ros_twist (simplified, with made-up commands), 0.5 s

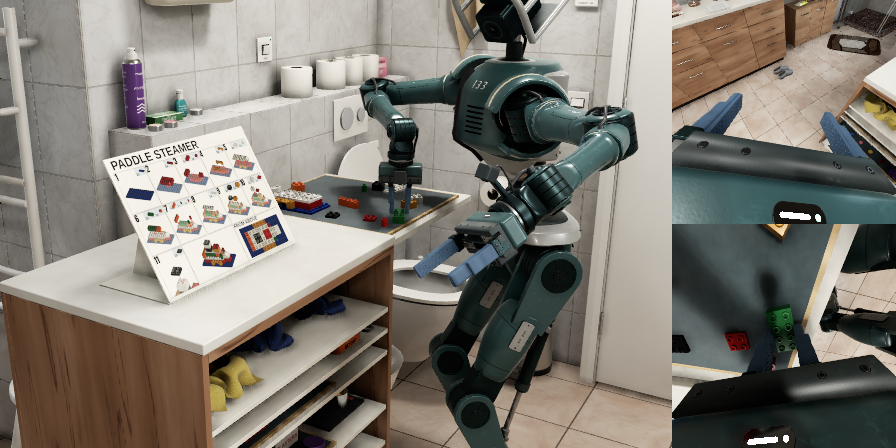R 278 -101 915, 0 0 -100, -98 18 0, 28. L 356 837 1098, 82 33 -47, 23 -94 -25, 110. Base. Camera 570 1891 1506, -6 -95 -30, -100 6 0

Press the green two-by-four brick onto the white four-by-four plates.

right_twist: {linear: {x: 0.000, y: 0.001, z: -0.002}, angular: {x: 0.00, y: 0.00, z: 0.00}}
right_gripper: {position: 0.000}
left_twist: {linear: {x: 0.000, y: 0.000, z: 0.000}, angular: {x: 0.00, y: 0.00, z: 0.00}}
left_gripper: {position: 0.110}
cmd_vel: {linear: {x: 0.000, y: 0.000}, angular: {z: 0.000}}
